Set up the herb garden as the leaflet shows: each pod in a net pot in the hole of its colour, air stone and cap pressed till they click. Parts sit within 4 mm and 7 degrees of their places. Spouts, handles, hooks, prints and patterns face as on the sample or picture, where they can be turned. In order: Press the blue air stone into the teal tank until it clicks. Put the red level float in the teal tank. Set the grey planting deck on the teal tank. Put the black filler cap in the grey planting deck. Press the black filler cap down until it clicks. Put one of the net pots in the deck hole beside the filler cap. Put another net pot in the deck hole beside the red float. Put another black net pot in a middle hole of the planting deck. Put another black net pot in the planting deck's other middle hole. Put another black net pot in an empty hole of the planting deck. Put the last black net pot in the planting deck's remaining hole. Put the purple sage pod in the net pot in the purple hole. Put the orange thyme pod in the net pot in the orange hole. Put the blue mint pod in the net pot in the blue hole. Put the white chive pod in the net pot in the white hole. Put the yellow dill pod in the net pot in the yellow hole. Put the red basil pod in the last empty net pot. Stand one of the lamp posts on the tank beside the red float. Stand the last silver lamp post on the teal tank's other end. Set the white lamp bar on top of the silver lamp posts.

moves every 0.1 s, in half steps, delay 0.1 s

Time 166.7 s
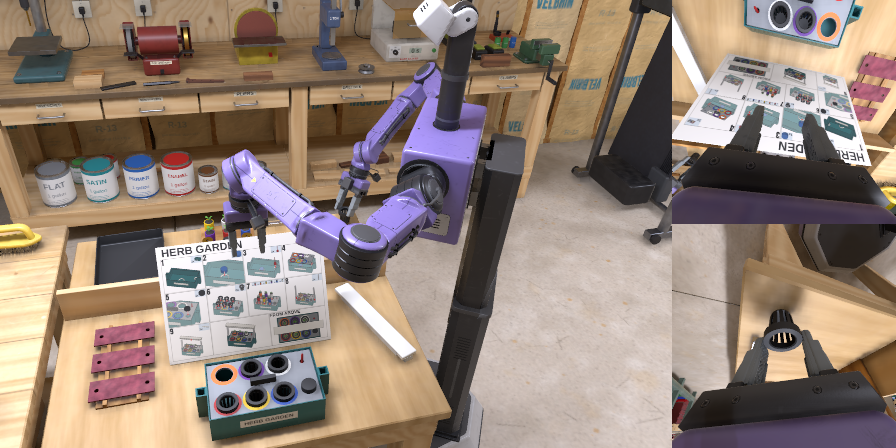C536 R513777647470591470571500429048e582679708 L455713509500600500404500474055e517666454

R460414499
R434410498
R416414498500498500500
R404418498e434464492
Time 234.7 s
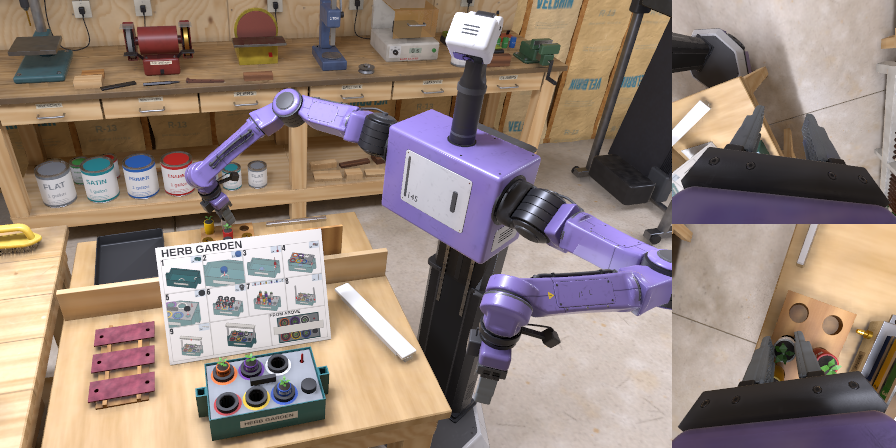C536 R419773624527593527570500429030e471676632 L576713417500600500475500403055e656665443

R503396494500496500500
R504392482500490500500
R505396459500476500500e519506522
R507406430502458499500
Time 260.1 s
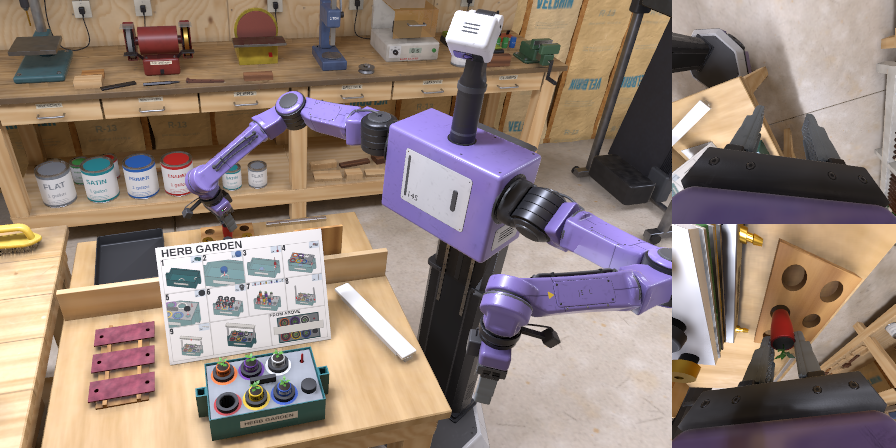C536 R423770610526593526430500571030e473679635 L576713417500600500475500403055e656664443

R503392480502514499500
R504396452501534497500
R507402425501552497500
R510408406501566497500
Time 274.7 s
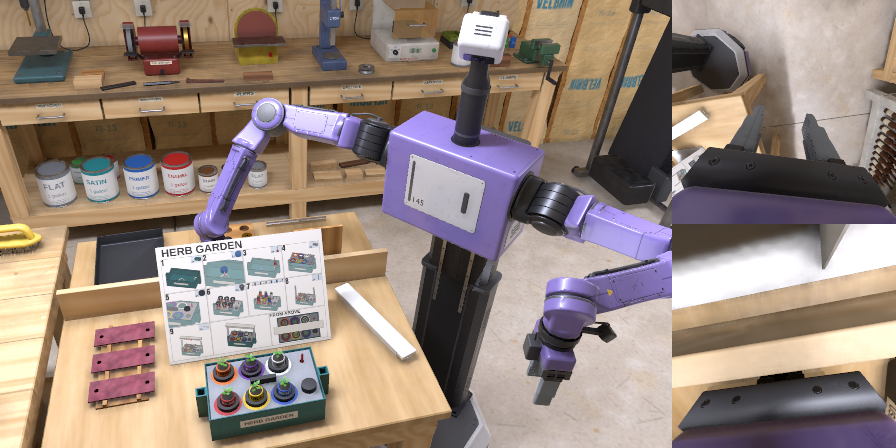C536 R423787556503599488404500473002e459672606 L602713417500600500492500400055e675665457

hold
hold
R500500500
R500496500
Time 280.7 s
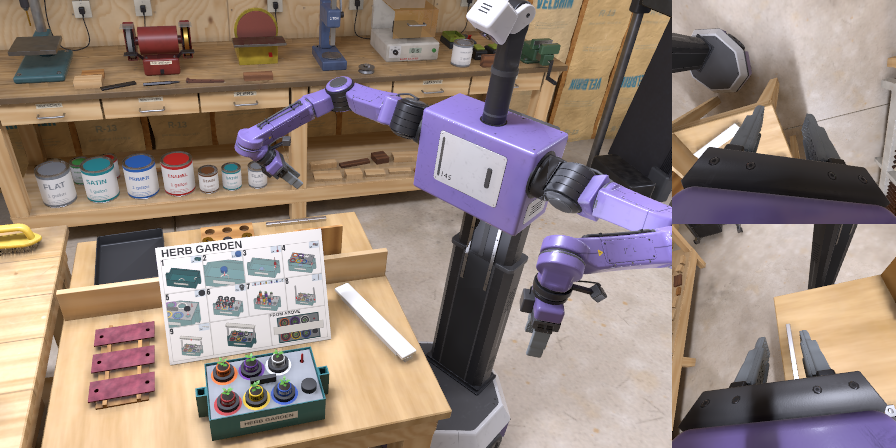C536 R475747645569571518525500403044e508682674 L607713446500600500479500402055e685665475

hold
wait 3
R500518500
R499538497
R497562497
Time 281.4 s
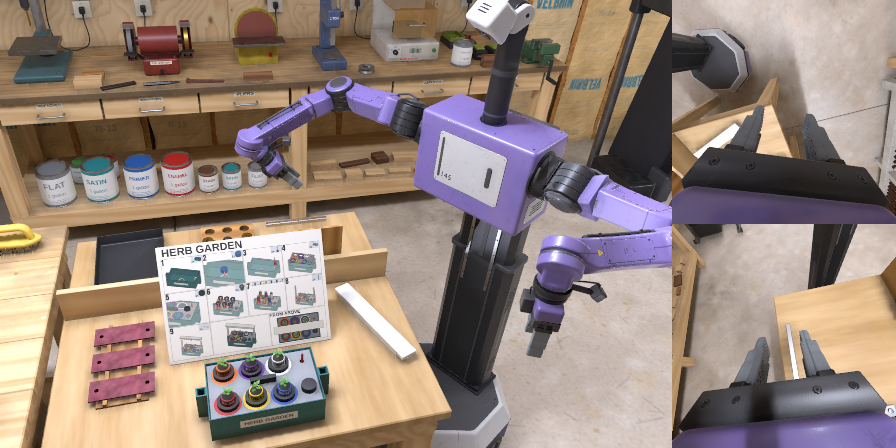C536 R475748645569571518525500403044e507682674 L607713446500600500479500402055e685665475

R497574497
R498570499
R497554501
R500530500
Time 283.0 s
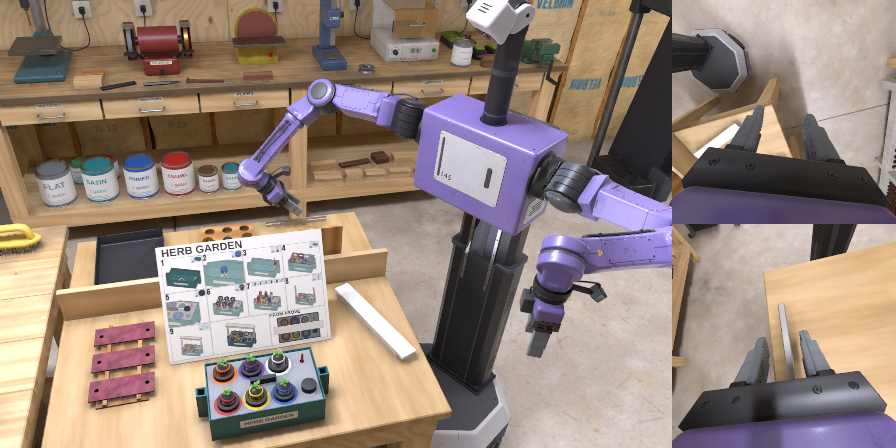C536 R475773644569570518525500403044e495678659 L607713446500600500479500402055e685665475

R500560500
R500546500
R500526500
hold
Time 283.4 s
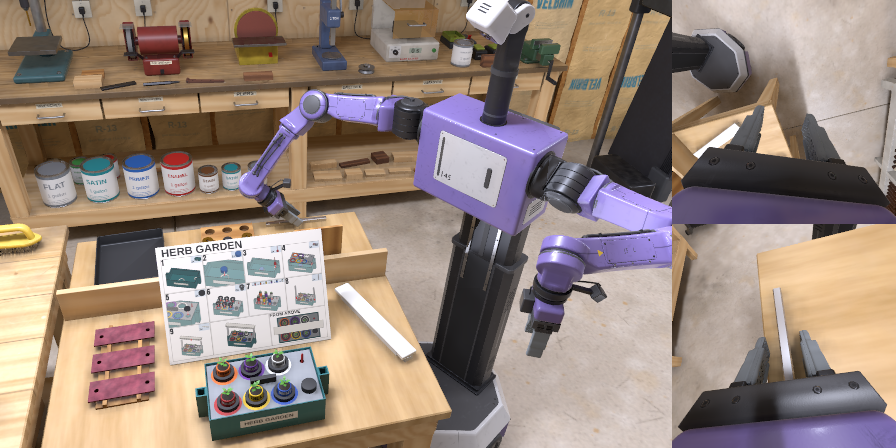C536 R476785644569570518525500403044e489681648 L607713446500600500479500402055e685665475

hold
hold
hold
R500480500
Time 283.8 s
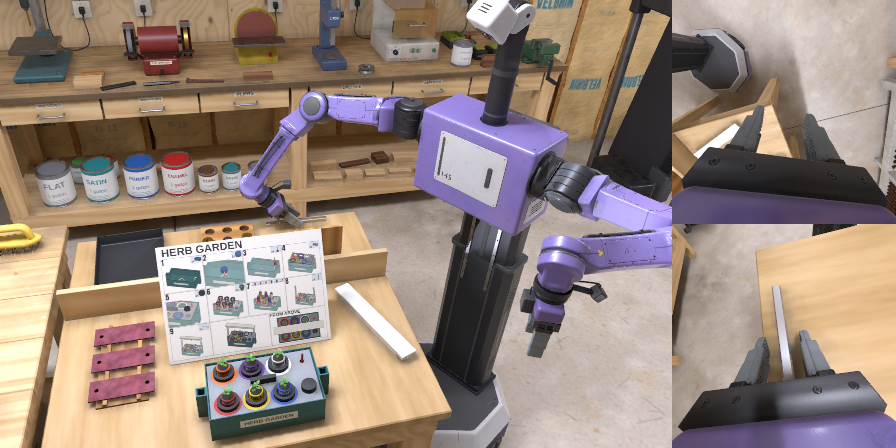C536 R476786644569571518525500403044e489682648 L607713446500600500479500402055e685665475

R500454500
R500426500
R504410502
R516400503
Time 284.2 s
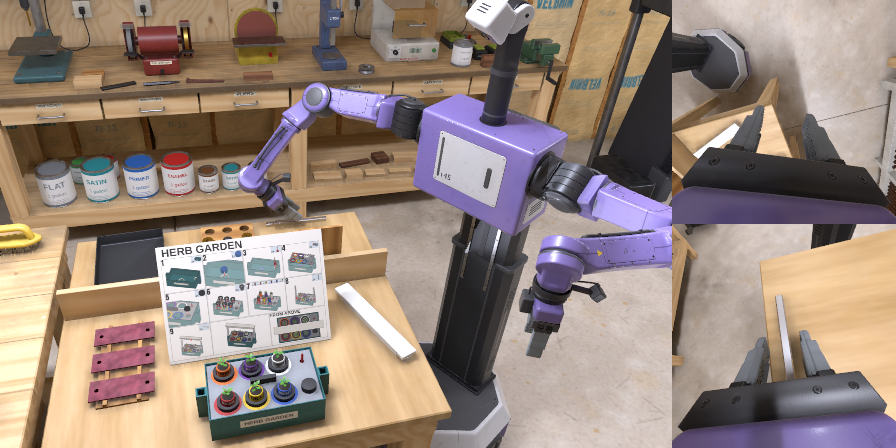C536 R475777644568571517525500403044e492678653 L607713446500600500479500402055e685665475

R526402505e583534609
R528438506e566538573
R520476509503498499500e534520532
R511500505
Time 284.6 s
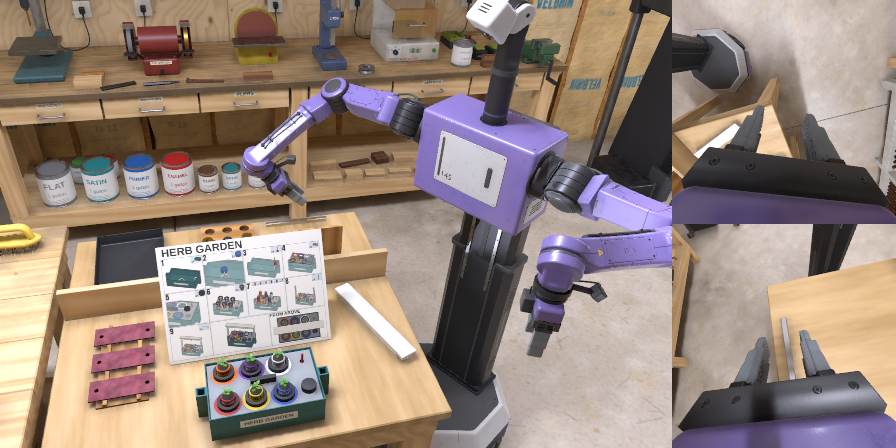C536 R479763645568571517525500403044e505682671 L607713446500600500479500402055e685665475

hold
R502502501
hold
R502500501
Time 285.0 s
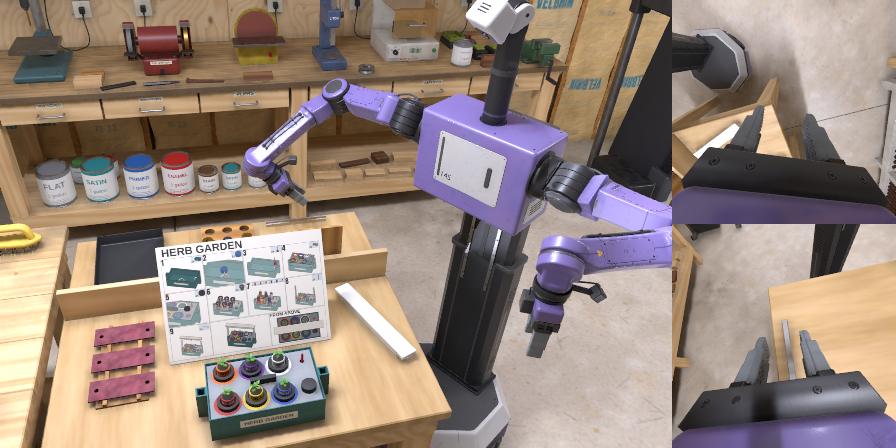C536 R480764645568571518526500403044e506683672 L607713445500600500479500402055e685665475

hold
hold
R495520498
R488542497
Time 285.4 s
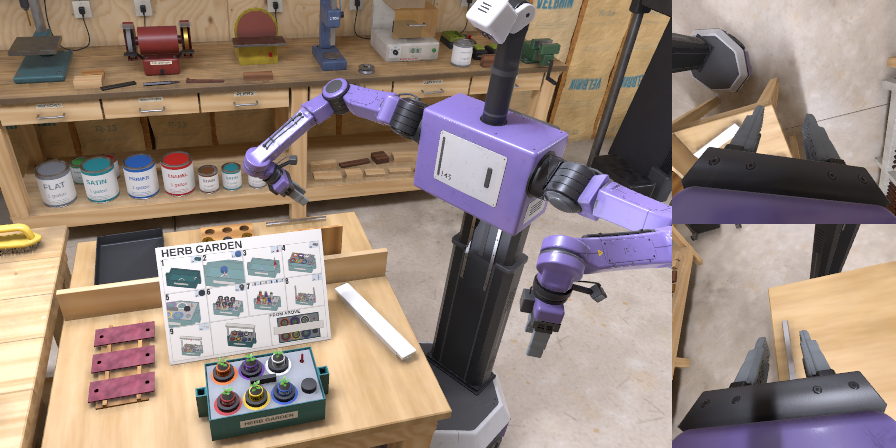C536 R480764646568571518526500403044e506683672 L607713446500600500479500402055e685665475

R484562497
R483574499e436470413
R487578501
R493574501
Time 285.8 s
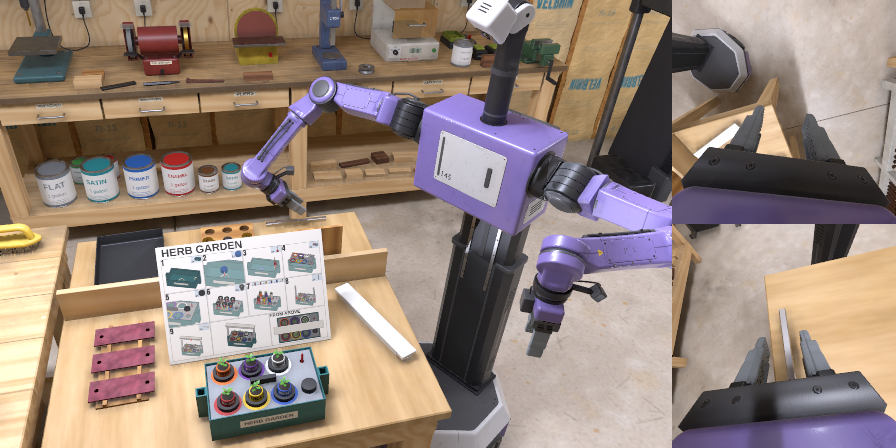C536 R478775645569570519526500403044e496677661 L607713446500600500479500402055e685665475

R498562499
R500546500
R500528500
hold
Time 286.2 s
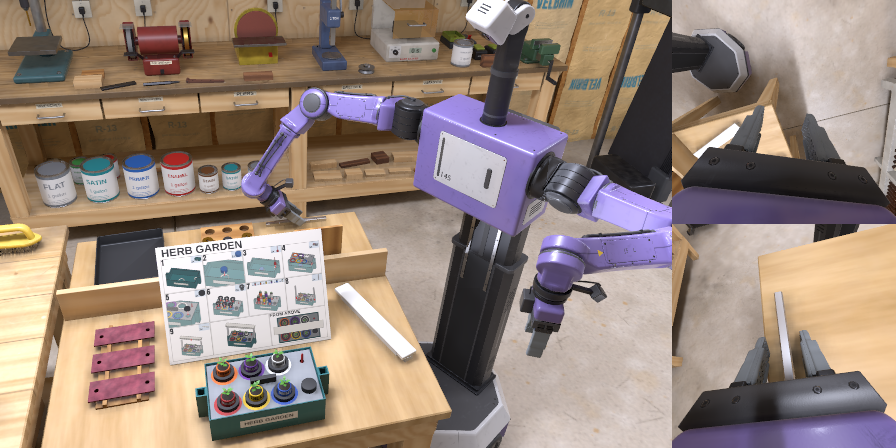C536 R477785645569570518526500403044e489680649 L607713446500600500479500402055e685665475

hold
hold
hold
R500502500500500500463
hold
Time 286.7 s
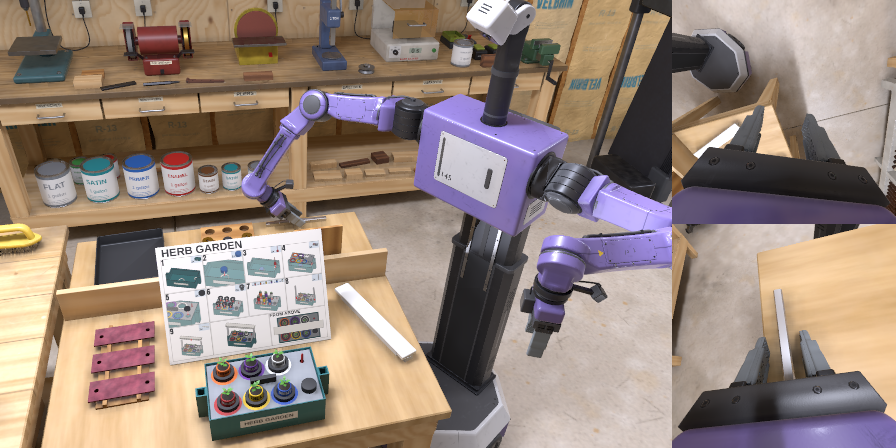C536 R477786645569570518526500403043e489681648 L607713446500600500479500402055e685665475

hold
hold
R500498500
R500476500
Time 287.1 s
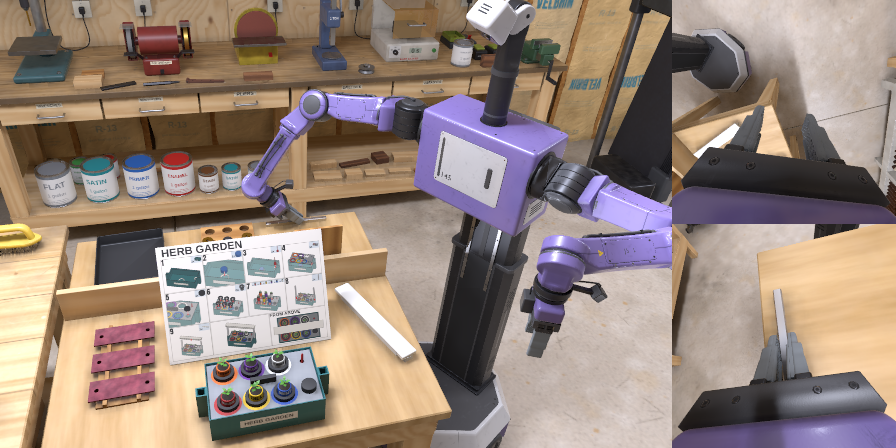C536 R477786645569570518526500403013e489681648 L607713446500600500479500402055e685665475

R500450500
R505420493499502502500
R513404481498500504500
R524406451497500512500e589546620
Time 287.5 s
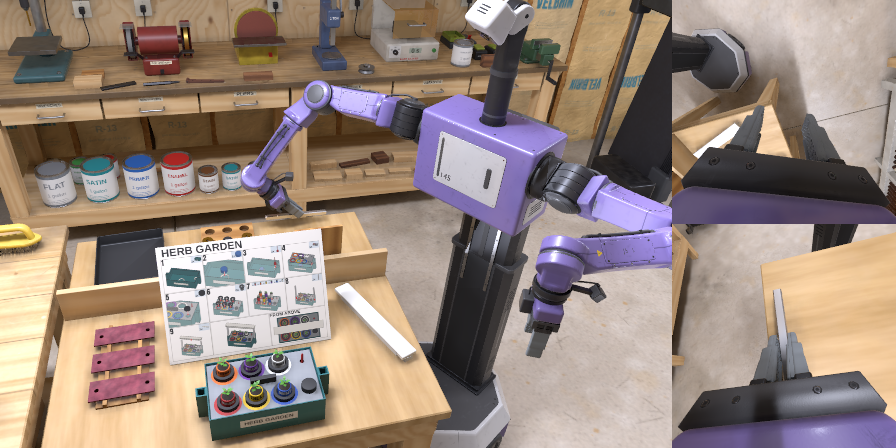C536 R477776645568571518525500403013e492677655 L607713445500600500479500402055e685665475

R529416423494498519500
R531418411495500526500
R531418404494500528500
R534416403494500528500
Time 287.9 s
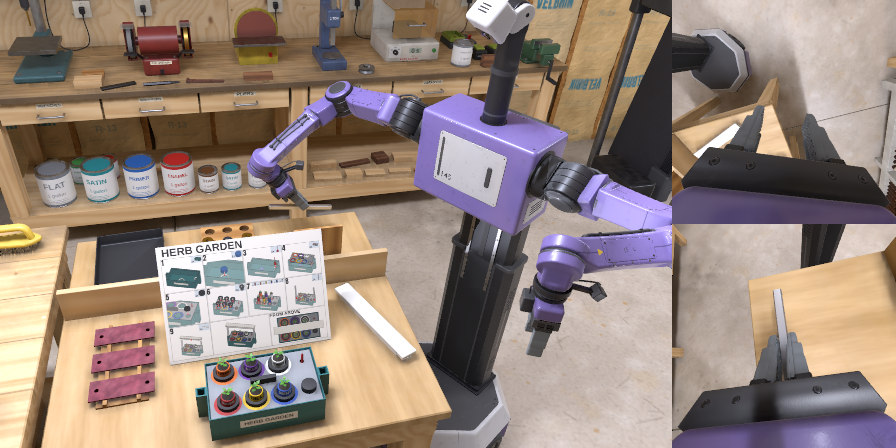C536 R482761632558580515526500403013e508685674 L607713446500600500479500402055e685665475

R535418402493500525500
R535418402493500525500
R535420402493502525500
R535420402492500527500
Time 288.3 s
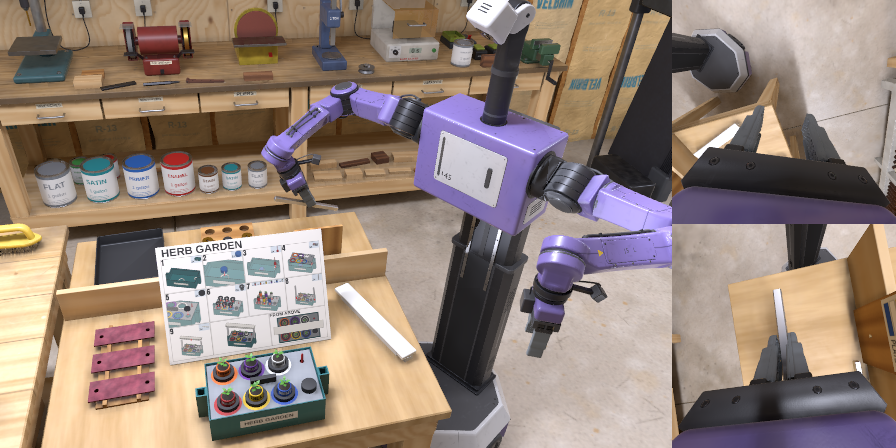C536 R487748616545588513526501403013e511686676 L607713446500600500479500402055e685665475

R535420402491500526500
R535420402491500526500
R536420404491500526500
R535418402492500527500
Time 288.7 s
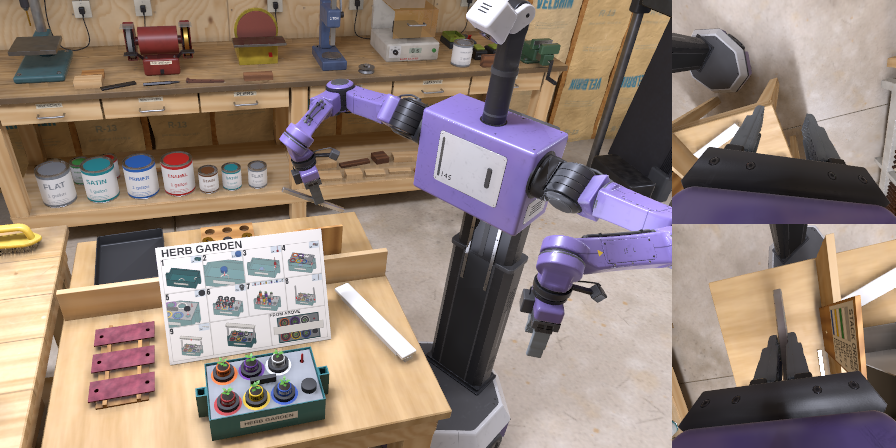C536 R493734599529595508526500403013e507682673 L607713446500600500479500402055e685665475

R535418402492500527500
R532420398492500527500
R531426396491500526500
R530436388490500528500
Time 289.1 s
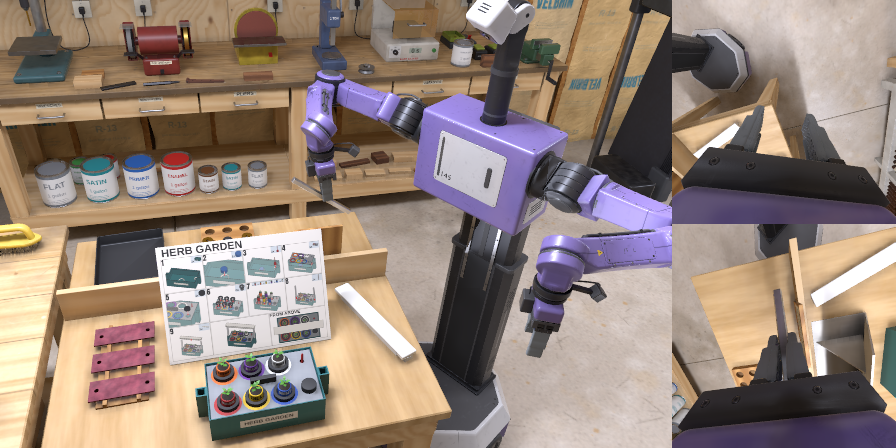C536 R500718579510599504526501403013e497671663 L607713446500600500479500402055e685665475

R526446382489500530500
R521464374491500531500
R514478369491500531500
R509498366491500531500
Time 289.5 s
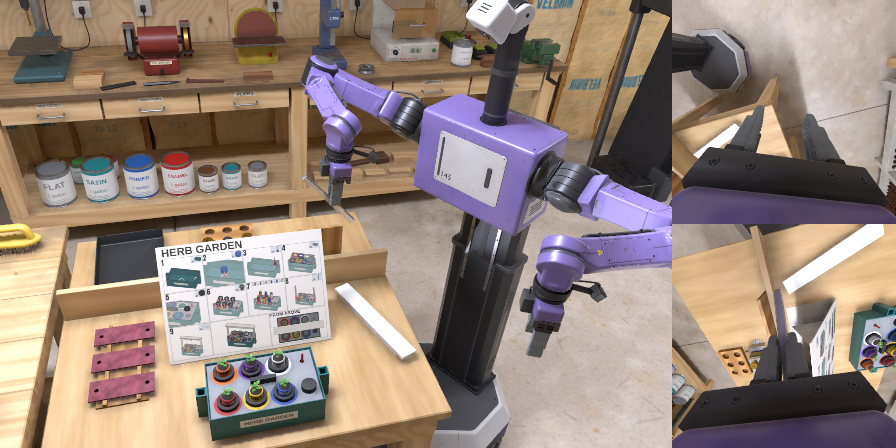C536 R505709558492600499525501403013e490655644 L607713446500600500479500402055e685665475

R504514366489498530500
R500528367489498530500e507474361
R496536369489498530500e513490361
R494542370490500528500e520502365
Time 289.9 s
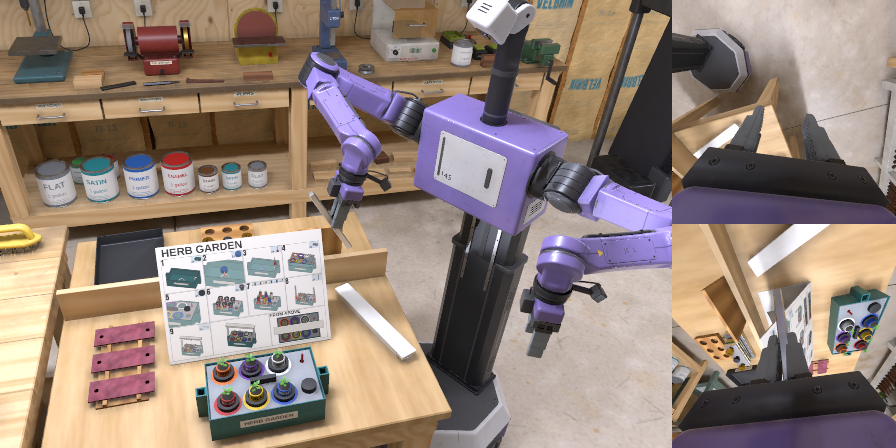C536 R505711538476597495526501403013e490644618 L607713445500600500479500402055e685665475

R494544370490500528500e530510369
R494546370490498528500e537518372
R493544372492498529500e544528375
R493544372492498529500e552534381
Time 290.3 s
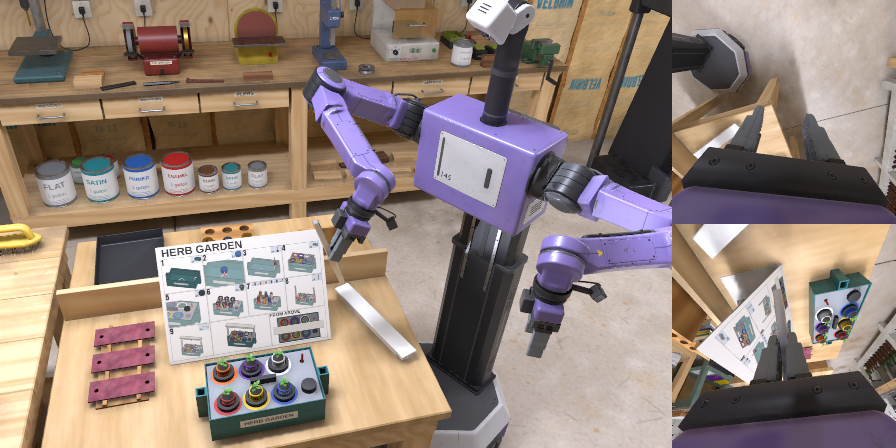C536 R504720512458590490526501403013e495645594 L607713446500600500479500402055e685665475

R493544372490500528500e560544384
R493544372490498528500e568552390
R495542373490498528500e574562397
R495544378492498529500e581574405
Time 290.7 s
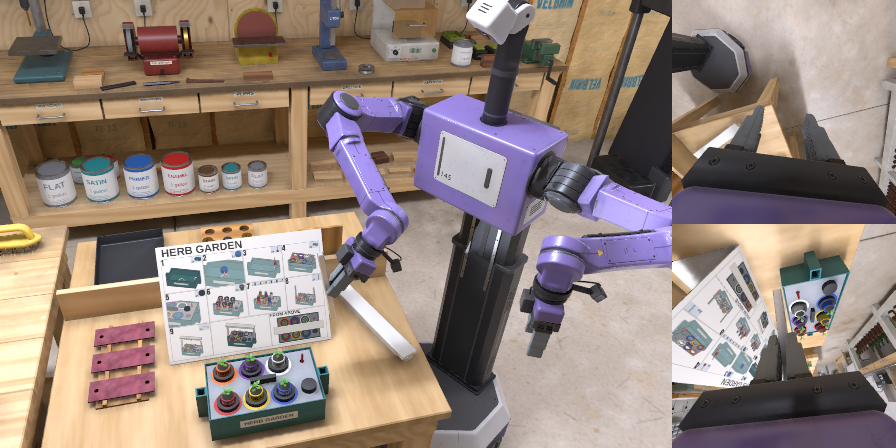C536 R504727492445582486525501403013e505652573 L607713446500600500479500402055e685665475

R495548386491498526500
R494550419494498519500
R497548453495498511500
R497532481
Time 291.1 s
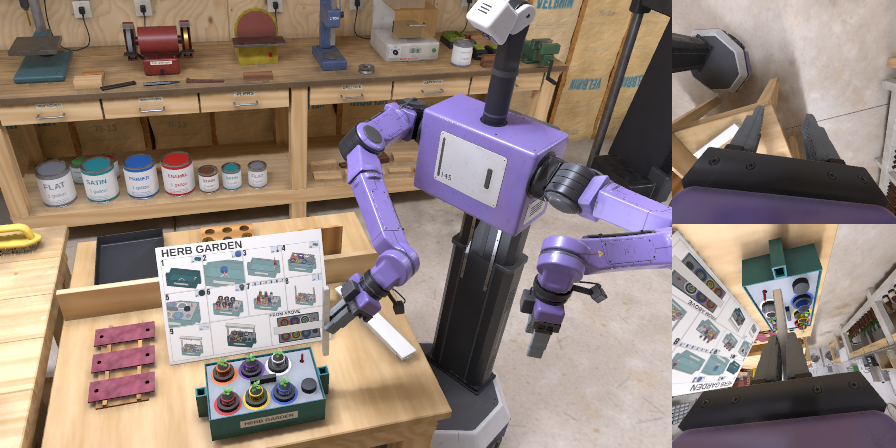C536 R503736471433572482526500403013e520665558 L607713445500600500479500402055e685665475

R496516494498500504500
hold
R497500501
hold
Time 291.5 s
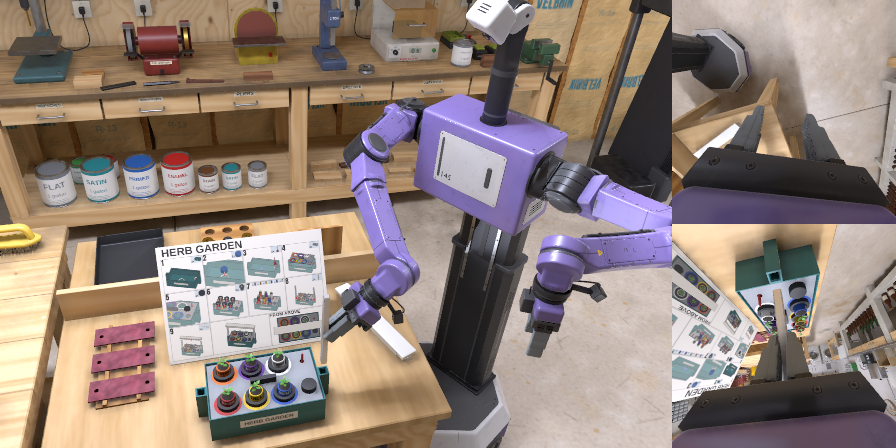C536 R503739470432571482526500403013e523669556 L607713446500600500479500402055e685665475

hold
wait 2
R500500500
R500508500
R502524501
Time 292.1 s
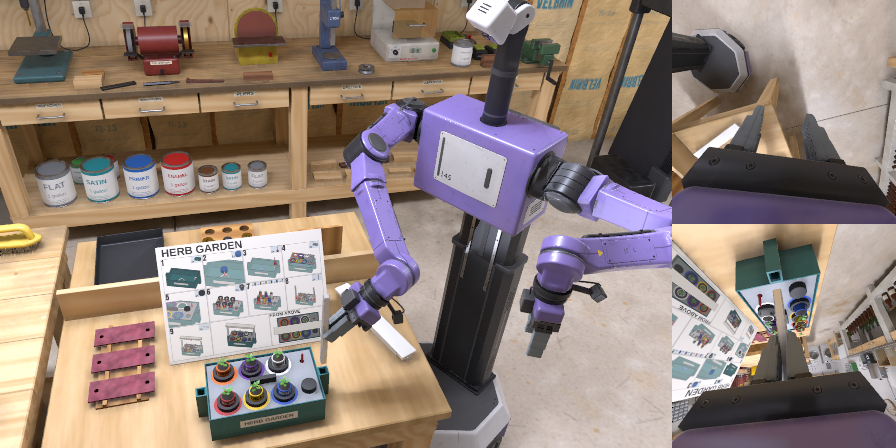C536 R503739470431570482526500403013e523669556 L607713446500600500479500402055e685665475

R501534503
R501538503
R500532500
R500528500e500522500
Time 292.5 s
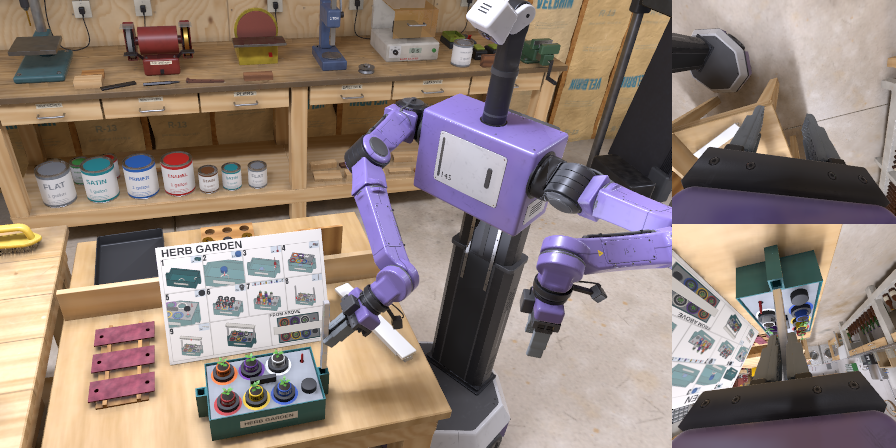C536 R503744470431570482526500403013e524672555 L607713446500600500479500402055e685665475

R500520500
hold
hold
hold
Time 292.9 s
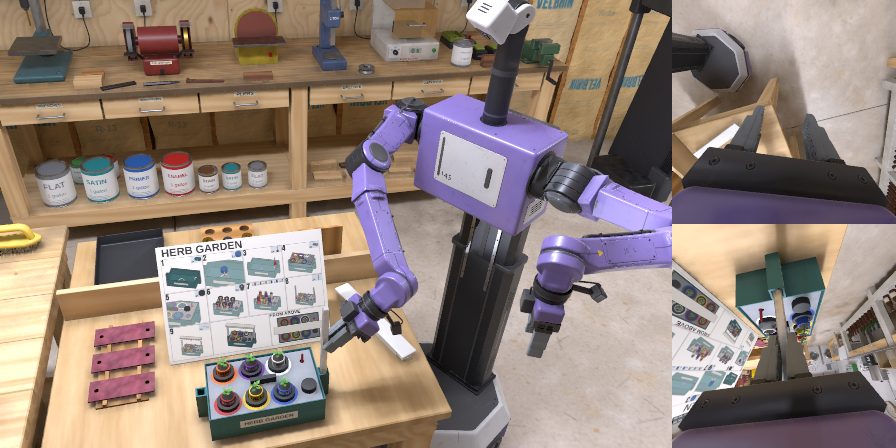C536 R503748470431570482526500403013e524675555 L607713446500600500479500402055e685665475

R500520500
R500538500
R500558500
R500564500501498498500
